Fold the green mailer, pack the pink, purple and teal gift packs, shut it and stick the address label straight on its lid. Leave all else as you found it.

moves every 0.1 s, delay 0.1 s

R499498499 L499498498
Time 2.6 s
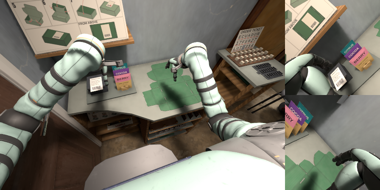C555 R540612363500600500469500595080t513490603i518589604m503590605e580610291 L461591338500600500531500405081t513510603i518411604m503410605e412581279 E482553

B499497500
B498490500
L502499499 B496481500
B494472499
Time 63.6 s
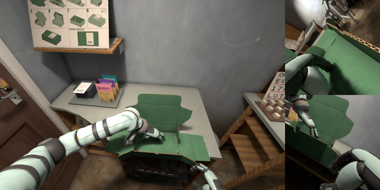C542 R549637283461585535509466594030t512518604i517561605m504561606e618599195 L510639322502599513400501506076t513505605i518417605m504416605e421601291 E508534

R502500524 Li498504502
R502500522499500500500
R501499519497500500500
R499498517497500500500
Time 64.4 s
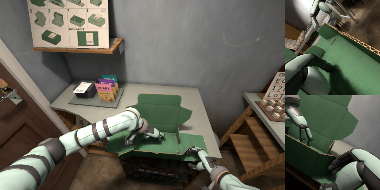C542 R548635299461587529509472596030t512518604i517560605m504561606e620601214 L510639322501599513400501506075t513505604i517418606m504417605e421601291 E508534

R482495509494500501500i501502500 Li500500498m499499501
R481496508493499500500
R482498506494499500500 Li500500497
R484499503495500501500t500503500i500498500m500497500 Lt513489501i500500498
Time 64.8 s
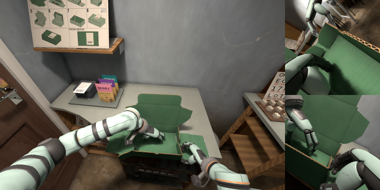C542 R541633302460589521508481598030t512518604i518561605m504561606e617605225 L511639322502599513400501506076t513505604i517417605m503416605e421601291 E508534

R487499501495500501500i500499500m500499500 Li501500499
R488499500495500500500t501507499i500496500m500498499 Li501499501
R489499499496500500500t501508498i500496499m500498499
R490499498497500500500t501504499i500498499m500499499 Li500500502
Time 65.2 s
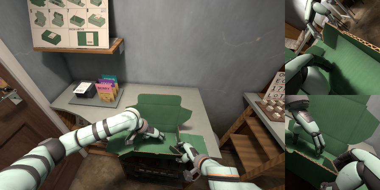C542 R535633302459590514509488599025t513521604i518559605m504559605e613608230 L510639322501599513400501505076t513505604i518416604m504416605e421601291 E508534

R491499497498500500500t500504500i500498500m500498500
R492499497t500502500
R495500498t500502500i500498500
Rt500503500i500497500m500498500 Lt512489501
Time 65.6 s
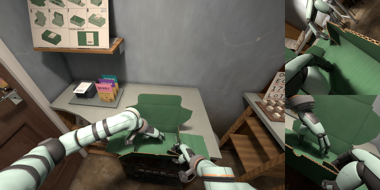C542 R532633300459590512509491599019t513525604i518557605m504557605e610611232 L511639322502599513400501505076t513504604i518416605m503415605e421601291 E508534

Rm500498500
Rt500503500i500497500m500498500 Lm499501500
R500499501t500504499i500496499m500497500
hold
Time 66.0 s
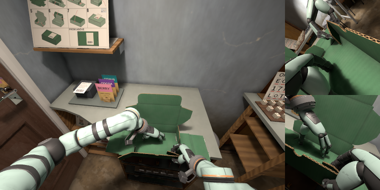C542 R532633300459590512509491599015t513527604i518555605m504554605e609611232 L510639322502599513400501505076t513504604i518416605m503416605e421601291 E508534

hold
Ri500498500m500499500 Lm500502500
hold
Rm500499500
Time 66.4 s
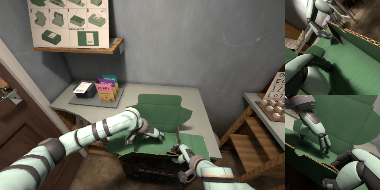C542 R532633300459590512509491599012t513528604i518553605m504552605e609611232 L510639322502599513400501505076t513504604i518416605m503416605e421601291 E508534

Rt501503500 Lm501501501
R501500501 Li500501500
R505500503t500501500i500499500 Lt511489501
R509499506501500500500t500500499i500500499
R511499506503500500500t499499499i500501500m500502500
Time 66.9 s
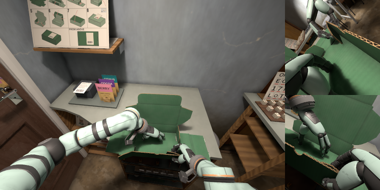C542 R533633300459590512509491599012t514528604i518553605m504551605e610611232 L511639322502599513400501505075t513504604i518416605m503417605e421601291 E508534

R513499504504500500500t499499499i500502500m500503500 L498513499498498499500t511491501i499499500m501498500
R514500502505500500500i500503500m500504500e512490491 L497505499496495499500t511492501i499498500m501497500
R514500501505500500500t499497500i500506500m500507500 L494495499493491498500t506491501i499504500m501503500
R514500499505500499500t499495500m500506500 L483485499489486497500t501491500i500510500m500510500
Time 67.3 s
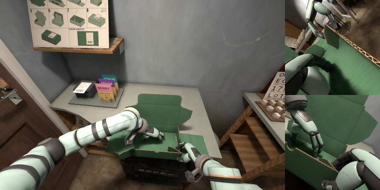C542 R538633302459590517509485598019t513523604i518555605m504554605e614607228 L510639321501599511400501502075t513503605i518415605m504415605e420601290 E508534

R512498496505499499500 L469477498485482496500t495490499i500512500m500512500
R508492495502495498500m500502500 L456481495483480496500t495491499i501511500m500512500
R504486497499490496500t500496500i500502500m500503500 L448488496483480497500t497490500i500512500m500512500
R502478504497482493500t500492500i500508500m500508500 L449493500483480495500t498495500i500511500m500511500
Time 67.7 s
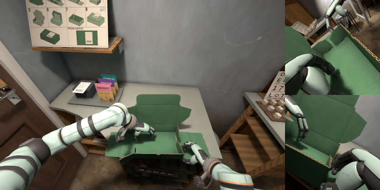C542 R543632301460589521505479598029t512519604i518560605m504560605e619601224 L497631319505599491403503477051t514491604i517427605m504427605e407597286 E508534

R502472510495475490500t500489500i500511500m500511500 L456496504482480492500t499496500i500505500m500505500e467494474
R497472516495472488500 L464499510482480489500t500499500m500501500e477500475
R490475519497472488500 L471501513482479486500t501493499i500504499m500502499
R482483519501472489500 L474501514482479485500t500501500i500501500m499500500
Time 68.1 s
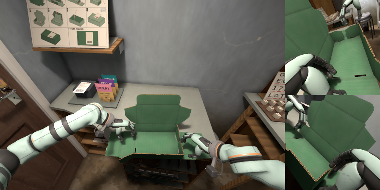C542 R544622304469595504469486594048t512509604i518570605m504570605e628581241 L479629320523592469415504447036t513485605i518436605m504436605e392594276 E508534

R474492517504472489500 L475502514483479485500t500496500i500504500m500503500
R470498516506472488500 L476503515484479485500t500501500i500500501m500501500
R469501515507472489500 L479503517484481485500m500501500
R470503515508472489500 L487505527487485486500i500499500
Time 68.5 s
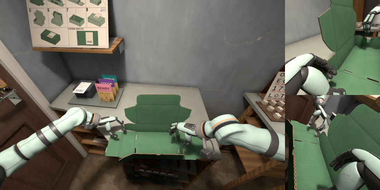C542 R534618312487599499431492572051t512507604i518571605m504571605e621574260 L469630327555573460438504422031t513482604i518439605m504438605e388596267 E508534

R471506514508473490500t500500501 L496508538491488488500t500501500
R477516512507476492500 L503509546493490490500
R484527510506481495500 L511509546495493492500
R491535506505486498500 L525508532497496494500
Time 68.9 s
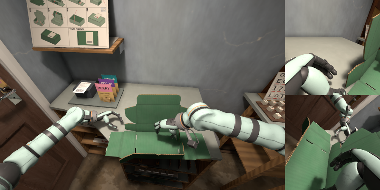C542 R522622319501600507408498538052t512507605i518571605m504571605e609575274 L466633343576553462455500411032t513483604i518438605m503438605e397602271 E508534

R497537503504491500500 L535506516499497497500
R500530500502495501500 L534503505
R500520499 L526501499
R500512499 L515500497
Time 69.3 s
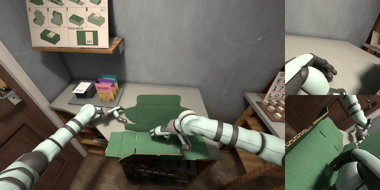C542 R519637321501599512403498523052t512507605i518571605m504571605e603583274 L478636353581547464459500409032t513483604i518438605m503438605e409605279 E508534

R501512499t501501500
hold
R503511501500500501500t504503500
R503511501i500501501
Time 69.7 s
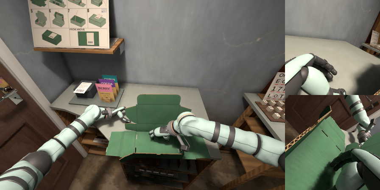C542 R519639322501599512403499523054t510505604i517571605m504571605e603584276 L482636353581547464459500409032t513483604i518438605m503438605e411606281 E508534

Rt505504501i500501501 L501499501
hold
Rt505505501
L500500502
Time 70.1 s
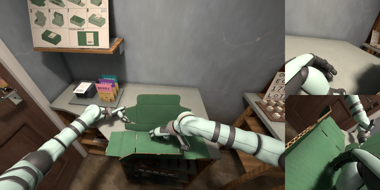C542 R519639322501599513403498522054t511505604i518571605m504571605e602584275 L482636354581547464459500409032t513483604i518438605m503438605e411605281 E508534

Rt506505501
Rt506506501 L501500502
hold
Rt506506500
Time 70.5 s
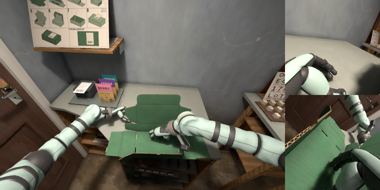C542 R519638322501599513403498522053t511505604i518571605m504571605e602584276 L482637354581547464459500409032t513483604i518438605m503438605e412605282 E508534

Rt507507500
L499499493500499500500
R502512500500501499500i499501501 L496499479500497500500
Rt507508501 L494499470500496500500
L495499471500496499500
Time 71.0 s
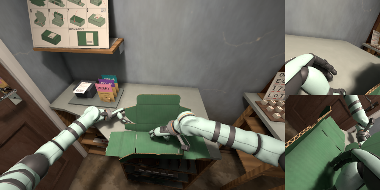C542 R519638322501599513402498522053t512506604i519572605m504571605e602584275 L481637350581548466461500408032t513483604i518438605m503438605e407607277 E508534

Ri498500500 L497499477
L499500483
L502499486499500500500
R502512501t507507500 L505498487
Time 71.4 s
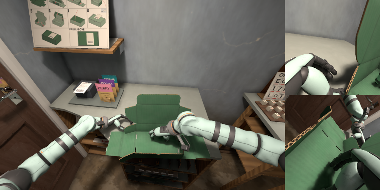C542 R519638323501599513402499522052t512507605i518572606m504571605e602584276 L480636339583547469465501406032t513482604i518438605m503438605e400608268 E508534

L509497488t500502501
Ri499501500 L514496490t500503501
L517495492
L518495495500498500500
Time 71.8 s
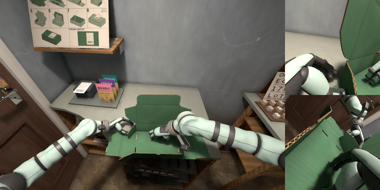C542 R519638322502599513402499522052t513506605i518572605m504571605e602584276 L483635334583547469465500406032t512483605i518438605m503438605e398608266 E508534

Rt506508500 L516496497500494500500t501498500i500501500
L514498497500490500500t501492499i500505500m500502500
Rt506508500 L512499498500488500500t502489498i500507499m500503500
L511499500500488499500t502489497i500508498m500503499
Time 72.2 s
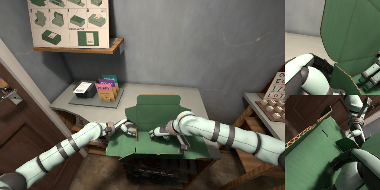C542 R519638322502599513402499522052t513506604i518572605m504571605e602584276 L490634332585548477473500404032t512483605i518438606m503438605e398608266 E508534

L510499501500489499500t501490498i500508498m500504499
L509500502500488500500t501492498i500507498
L508500503500488500500i500507499
Rt506509500 L507500504500487500500t501494499i500506499m500503500
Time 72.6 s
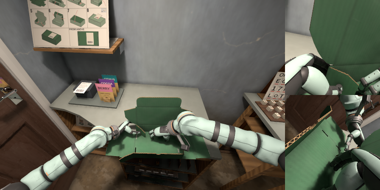C542 R519638322502599513402499522052t513506604i518572605m504571605e602584276 L495634333588547492491501400016t512473603i517445604m503443604e404615259 E508534

L505500504499489500500i500505499
Lt500495499i500504499m500503499
L500501502500498501500t500496499i500504499m500503499
Ri498499501 Lt500500501i500501500m500501500
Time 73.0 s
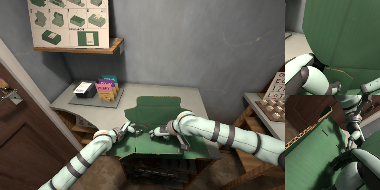C542 R519638323502599513402499522052t513507604i518573605m504571605e602584276 L496634334588547504505500400008t513468602i517450603m504445604e413623252 E508534

L500500501500500500500t499503501i500499501m500499501
Lt499503501m500499501
Lt499501501i500500501m500500501
Lt501499500
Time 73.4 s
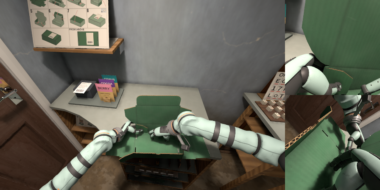C542 R519638323501599513402498522052t513507604i518572606m504571605e602584276 L496634334588547505505500400010t512470603i518449604m503446604e413623252 E508534

Lt501498500m500501500
Ri499499500 Lt501497500i500502500m500502500
hold
Li500503499
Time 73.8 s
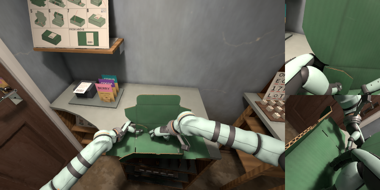C542 R519638323501599513402498522052t513507604i518572606m504571605e602584276 L496634334588547505505500400009t513470603i518449605m504447605e413623252 E508534

L499500500500504500500t500499500i500502500
L496500497500511500500t500501500i500499500m500499500
Ri499498500 L492500496500515500500
Rt506508501 L490500498499515500500t500501500m500498500
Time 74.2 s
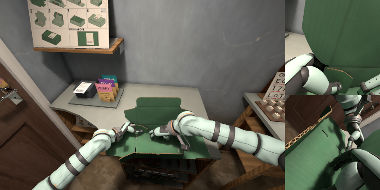C542 R519638323501599513402499522052t513507604i518572605m504571605e602584276 L496634333588547498497501400009t513469604i518448605m503447605e408619256 E508534

L488500499499514500500i500503499m500501499
L486500500499513500500i500503499m500502499
L486500501500512501500t500506500i499500499m500497499
Rt505509500 L488500502500511500500t500513500i499496499m500492499
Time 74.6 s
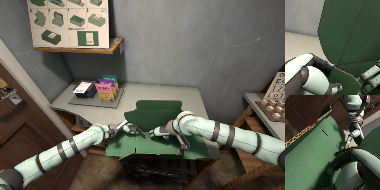C542 R519638322502599512402500522052t514507605i518572605m504571605e602584276 L491634332586547479476500403015t513471604i518443606m503443606e396604268 E508534

Rt501505500i500497500m500499500 L488498500501508501500t500512500i499495498m500491499
Rt500508499i500494500m500497500 L486496497503502504500i500495499m500496500e488489499
Rt500512499i500491500m500496500 L481495490505497508500i500498500m500501500
Rt500512499i500493500 L475494477508494512500e467471484
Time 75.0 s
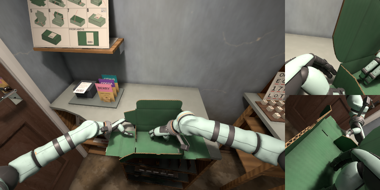C542 R519638322502599513403499522052t513506605i517571605m504570605e602584276 L485634331582550472466501406033t512482604i517438605m503435605e393601269 E508534

Rt500510500i500495500m500499500 L474493463510493515500e469485463
Rt500508500i500497500m500501500 L477493455511492516500i500501500e480507442
Rt500506500i501498500m500502500 L479496453512490516500i501500500m500499500
Rt500505500m500502500 L481498452513489515500t501495500i500502500m500501500
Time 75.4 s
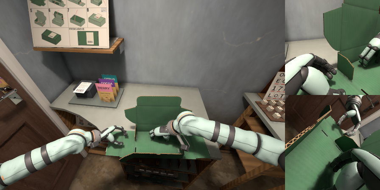C542 R519638322502599512403499523051t512506604i517571605m504568605e602584276 L474632317571570488476509403033t512483604i517437605m503438605e381595253 E508534

Ri501499500m500502500 L485502451515489512500t500499500i500501500
Rt500504501i501499501 L491506451518489507500t500498500i500502500m500501500
L501509454518489504500t500494499i500505499m500502500
Rt500503501i501500501 L514510464514488506500t500500501i500501500m500500501
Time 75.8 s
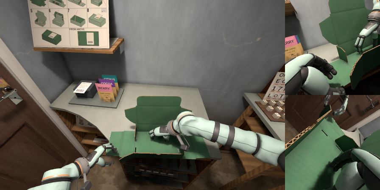C542 R519639323502599513403499523053t512505604i517571604m504570605e602584276 L467633296558580517489529405030t513481604i518439605m503439605e387604215 E508534

L523508478508490507500t500502501
Rt501503500 L524505492502495506500
Rt501504500i501499500 L518503500498498503500
L508502502
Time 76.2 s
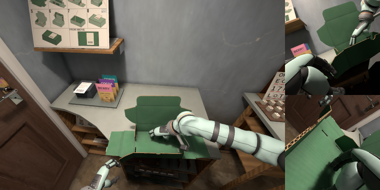C541 R519639323502599513403499523052t512506605i517571605m504570605e602584277 L473636286548580536499542409029t513481605i518440605m503439606e411610189 E508534

Rt501503500
hold
Rt500503500
hold
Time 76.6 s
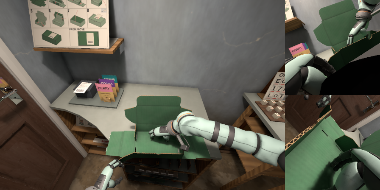C542 R519639323502599513403499523052t512506604i517571605m504570605e602584276 L476637286547581535499540408030t513482605i518440605m503438606e414611189 E508534

Rt501502501i501500501
L500500502
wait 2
L501500502
hold
Rt501503500i501499500 L501499503
L501499512498500502500
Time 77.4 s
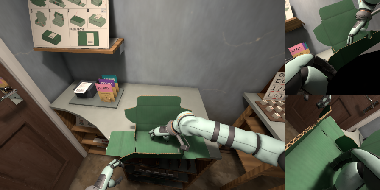C542 R519638323502599513403499523052t512506604i517571605m504570605e602584276 L476637286547581535499540408030t513482605i518440605m503438606e414612189 E508534

L502499523495500503500
Ri501499500 L502499527495500503500
L502498525495500502500m500501499
Rt500502500 L502498521496500501500
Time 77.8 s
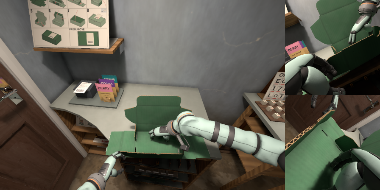C542 R519639323502599513403499523052t512506604i517571605m504570605e602584276 L477637295544585530497535406030t513482605i518440605m503439606e414618199 E508534

Ri501500501 L502498517496500501500
L505496515497500501500e503509523
L508494514497500500500
L512494512496500500500i500498501
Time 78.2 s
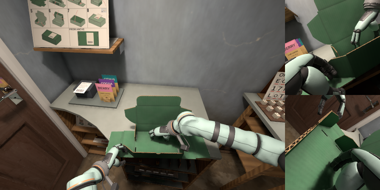C542 R519639323501599513403498523052t512506604i517571605m504570605e602584276 L479636302543587525497530405029t513482605i517441605m503440605e415623210 E508534

Rm500501501 L515494510494500500500
L518495508494500501500
L519496506494500501500i501498500
L518498504494500500500e516506517
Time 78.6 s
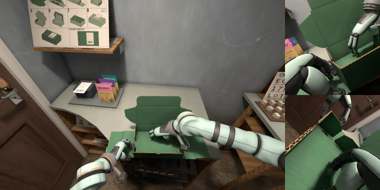C542 R519638323501599513403498523053t512506604i517571605m504572606e602584276 L485634305542589518497522402029t513482605i517440606m503440605e423627219 E508534

L516499502494500500500t500496500i501503500m500501501e506504519
L514499500495500500500t501496499i500503499m500500501e505503516
L512499499495500500500t501490498i500506499m500501500e506502512
L511499498496500500500t502486496i499507498m500503498e505501510
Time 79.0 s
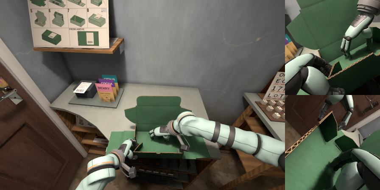C542 R519638323501599513403498523053t512506604i517571605m504572606e602584276 L492633305542590511497513401027t512481605i518442605m503440606e428629226 E508534

L510499498497500500500t502486497i500507499e503501508
L508500497498500500500i500506498m500503499e501501506
L507500496i500505499m500503500e500500505
L505499498499500500500t501493498i500504499e500500503
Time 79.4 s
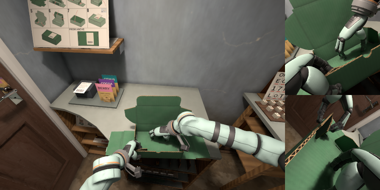C542 R519638323501599513403498523053t512506604i517571605m504572606e602584276 L496633303542590507497509400013t513471603i518448604m503443604e429630230 E508534

Lt500497499e500500501
Lt500501501i500500501
Lt500502501i500498501m500500501
Li500499501
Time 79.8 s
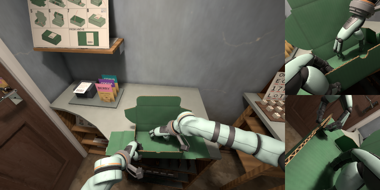C542 R519639323501599513403498523053t512506604i517571605m504572606e602585276 L496633302542590507497509400010t512470603i518450604m503445604e429630231 E508534

L500500501i500501500m500501500
Lt500499500m500501500
hold
Lm500501500
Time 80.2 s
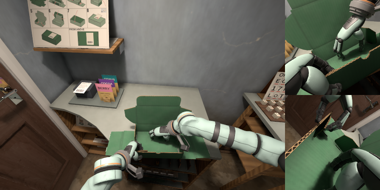C542 R519639323501599513403498523053t512506604i517571605m504572606e602585276 L496633302542590507497509400011t512471603i518449604m504446605e429630231 E508534

hold
Li500502500
Li500501500
L496500504
L492500507501500500500t500501500i500499500
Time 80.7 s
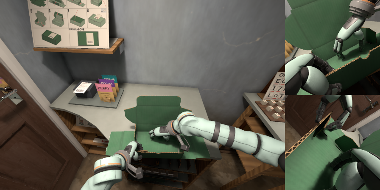C542 R519639323501599513403498523053t512506604i517571605m504572606e602585276 L496633302542590507497509400011t512471603i518449605m504446604e429630231 E508534

L489500508503500500500i500498500m500498500
L487500507504500500500t499500500i500498500m500497500
L486500505505500500500t499499499i500498500m500497500
L486500504505500500500t498501499i500495500m500495500
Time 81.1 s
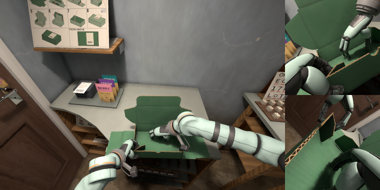C542 R519639323501599513403498523053t512506604i517571605m504572606e602585276 L491634305542590511497513401020t514478605i518447605m504444604e424629231 E508534

L485500503505500500500t498502499i500493500
L485500502505501500500t498502499
L487498501503505501500t499502500m500498501
L488496499501511502500t500503500i500497500m500498500
